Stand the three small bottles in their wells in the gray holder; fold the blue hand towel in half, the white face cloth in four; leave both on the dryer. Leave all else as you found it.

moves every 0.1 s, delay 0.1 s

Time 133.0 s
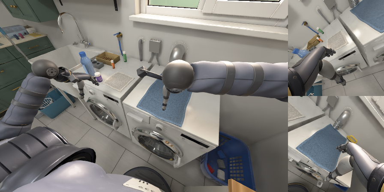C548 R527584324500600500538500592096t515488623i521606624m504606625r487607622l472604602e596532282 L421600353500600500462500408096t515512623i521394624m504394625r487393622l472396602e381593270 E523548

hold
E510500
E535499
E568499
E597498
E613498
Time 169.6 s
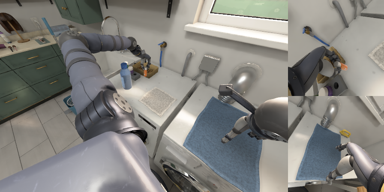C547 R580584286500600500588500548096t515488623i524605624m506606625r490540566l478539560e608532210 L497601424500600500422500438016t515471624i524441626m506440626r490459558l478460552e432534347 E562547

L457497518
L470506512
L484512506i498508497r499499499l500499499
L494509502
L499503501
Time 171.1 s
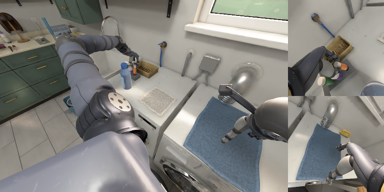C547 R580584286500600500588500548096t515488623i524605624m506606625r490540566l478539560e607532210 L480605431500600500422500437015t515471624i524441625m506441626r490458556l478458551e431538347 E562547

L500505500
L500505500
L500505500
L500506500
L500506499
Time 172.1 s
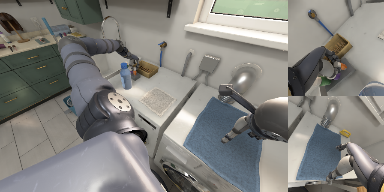C547 R580584286500600500588500548096t515488623i524605624m506606625r490540566l478539560e607532210 L480611431500600500422500437015t515471624i524441625m506441626r490458556l478458551e431539348 E562547

L500505500
L500505500
L500504500
hold
hold
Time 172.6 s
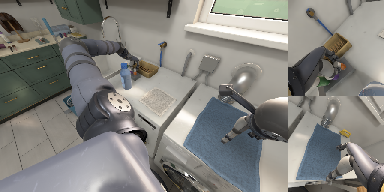C547 R580584286500600500588500548096t515488623i524605624m506606625r490540566l478539560e607532210 L480613431500600500422500437015t515471624i524441625m506441626r490458556l478458551e432540348 E562547

E492501
E470502
E437504
E404506
E380507
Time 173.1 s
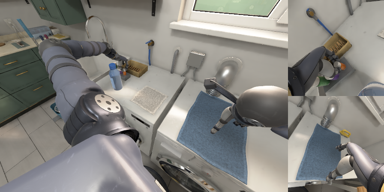C548 R566584302500600500575500566096t515488623i524605624m506606625r490540566l478539560e609532234 L437613422500600500438500422015t515471624i524441625m506441626r490458556l478458551e407540331 E549548

E370508
Lt500485496m500507497r500499500 E377507
E399506
E433504
hold
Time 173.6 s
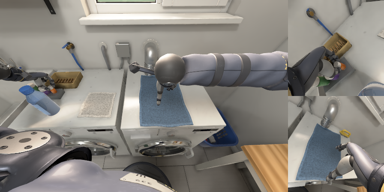C550 R513583327500600500525500597096t515488623i524605624m506606625r490540566l478539560e588531295 L339612352500600500493500400016t515471624i524441625m506441626r490457556l478458551e366539260 E515550

hold
hold
hold
hold
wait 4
Le499506497
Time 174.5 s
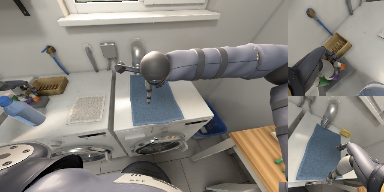C550 R508583328500600500520500598096t515488623i524605624m506606625r490540566l478539560e584531299 L333612344500600500498500400016t515471624i524441625m506441626r490457556l478458551e365539254 E512550

hold
Le499509496
Rt500505501i500492501m500495500 Lt501489498i499505499m500505498
Rt500512501i500485501m500488500 Lt500497499i500501499m500502499
Ri500486501m500488500 L500500500t500501500i500499500m500499500
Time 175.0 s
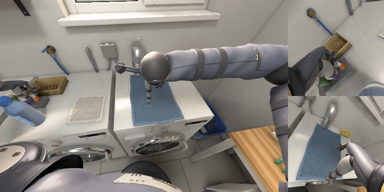C550 R508583328500600500520500598091t515493624i524597626m506601625r490540566l478539560e584531299 L333612344500600500498500400016t514472624i524441625m507440626r490457556l478458551e365542252 E512550

Rt500513500i500489500m500488500 L500499500t500502500i500498500m500498500
R500501501t500513500i500490500m500488500 L501497500t500503500i500496500m500496500
R503502504500499500500t500507500i500496500m500489500 L507489501t500504500i500494500m500495500
R506504507500498500500t500506500i500496500m501495500 L516483502t501512500i500486500m500485500r500501502l500500503
R508505509500498500500t500502500i500499500m501500500 L531483504t501516500i500481500m500481500r500502506l500501504
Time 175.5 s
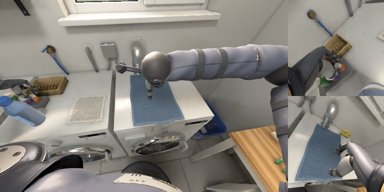C550 R510584329500600500519500598061t515508624i524584626m506584625r490540566l478539560e586532299 L337608344500600500498500400030t514478624i524433625m507433626r490457556l478458551e365541250 E512550

R508506510500498500500t500511500i500495500m500497500r500501499l501500498 L543486506501499500500t501511500r500502504l501503506
R510507513500498500500t500501500i500500499m500499500r500501500l501500500 L549490506501498500500r500502506l501501503e501490491
R511508515501497500500t500509499i500495499m500494499r500500499l500500499 L551494507500498500500r500501505e501492496
R512510516501496500500t500497500i500501500m500499500r500500501l500500501 L552496507500498500500l500500502e502490501
R513511518500496500500t500497500m500501500 L553498507
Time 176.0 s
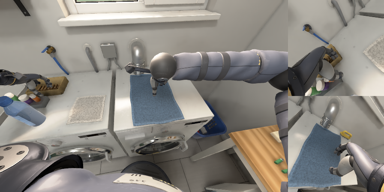C550 R515588337500600501513499599049t515516624i524580625m506580625r490540565l479539559e591535297 L363603348499600501501501400056t515489624i524418625m507417626r490460565l478459557e366534247 E512550

R514511518500496500500 L552499507500498499500r500500501
R514510518501496500500i500501500m500501500 L552500507r500500501l501500501
R513510518501496501500 L552502507500498499500
R513511518501496501500 L552502507
R514511518500497500500 L551502508501498500500l500501501
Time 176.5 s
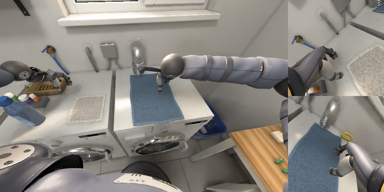C550 R522594347500600501505499600056t515512624i524582625m506582625r490540566l479539560e598540295 L391603352500600501503501400057t515489624i524418625m507417626r490460566l479460559e366537254 E512550

R514511518500497500500 L551502508501498500500
R513511518501496500500 L552503507
R513512518501496500500 L552503507500498499500
R513511517501496500500 L552504507500498500500
R513512517500496500500 L552504507500498500500
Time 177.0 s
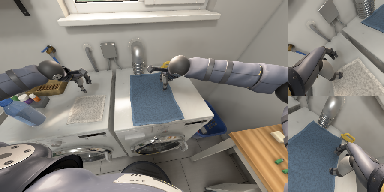C550 R529600357500600502498498600056t515512624i524582625m506582625r490540566l479539560e601544293 L420605356500600502507502400057t515489624i524418625m507417626r490460566l478461559e368554270 E512550

R513513517500497500500 L552504507e519537540
R513513517501497500500 L552504507500499500500e523531541
R513513517501496500500 L551505507500499500500e529531541
R513513517500496500500 L551506507500498500500e534531540
R512513516500497500500 L552507507e538528538
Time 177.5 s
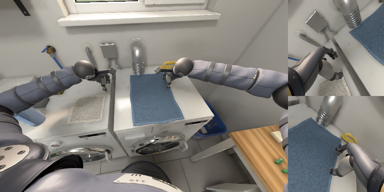C550 R536607366500600502491498600056t515512624i524582625m506582625r490540566l479539560e603549292 L448607360500600502510502401057t515489624i524418625m507417626r490460566l478461559e382572292 E512550

R511514515501497500500 L552507507501499500500e540521536
R510513513501497500500 L551509506501498500500e542515534
R508512511501498500500 L550509506e543514530
R506512508500498500500 L547511506500499500500e541514524
R504510505 L541514505500499500500e537512518
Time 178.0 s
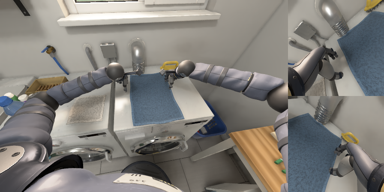C550 R541615373500600502486498599056t515512624i524582625m506582625r490540566l479539560e602553293 L475612364500600502513502401057t515489624i524418625m507417626r490460566l478461559e404582310 E512550

R502508503 L528515503
R500506501 L515513502
L506508501
hold
hold
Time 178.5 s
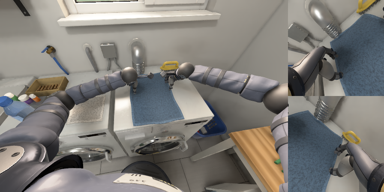C550 R542617374500600502486498599056t515512624i524582625m506582625r490540566l479539560e602554293 L484618366500600503514503401057t515489624i524418625m507417626r490460566l478461559e412585313 E512550

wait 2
R500501500 L500501499
R500508500 L500507499500499500500
R501516500501499500500 L500515499
R501520500 L500520500
R501521500500500501500 L500520500
